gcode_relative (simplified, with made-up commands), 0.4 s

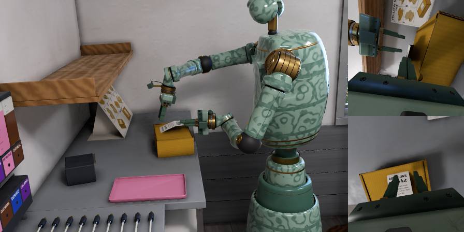R 574 -18 136, 30 6 -95, 21 -98 0, 40. L 475 -3 107, 100 3 1, 1 0 -100, 0. Base. Camera 330 1628 648, 11 -95 -29, -99 -9 -6

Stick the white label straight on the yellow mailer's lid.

T1 G91 G1 X-5.7 Y24.1 Z-39.2
T2 G91 G1 X-0.1 Y0.7 Z-8.9 A0.0 B0.0 C0.0 S0.4
